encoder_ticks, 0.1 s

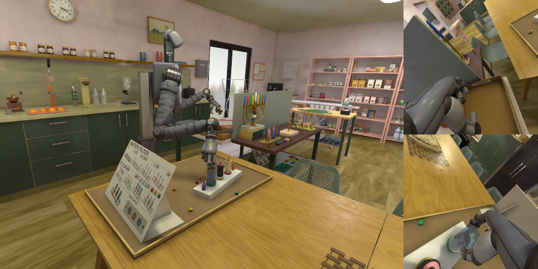R joints -16 17 32 114 -14 -101 76, 265 -549 914, 1 0 -100, -29 -96 0, 45, tips 15 17 124, 24 78 125, 6 77 125, -10 41 59, -21 40 53. L joints 4 32 11 117 51 -88 -21, 461 320 1017, 0 0 -100, -86 51 0, 28, tips 16 -17 107, 16 -77 108, 6 -44 74, -10 -41 66, -21 -39 59. Torso joints 838. Base. Camera 56 -1550 1361, 14 95 -27, 99 -14 3
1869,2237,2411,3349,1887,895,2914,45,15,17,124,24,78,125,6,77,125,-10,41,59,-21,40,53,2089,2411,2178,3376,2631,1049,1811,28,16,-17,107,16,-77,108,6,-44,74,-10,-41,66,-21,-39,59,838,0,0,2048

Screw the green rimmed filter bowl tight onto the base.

1910,2233,2410,3324,1853,840,2956,31,15,20,124,24,77,125,6,76,125,-10,40,60,-21,40,54,2089,2411,2179,3376,2632,1049,1812,28,16,-17,106,16,-76,107,6,-44,74,-10,-41,66,-21,-39,59,838,0,0,2048
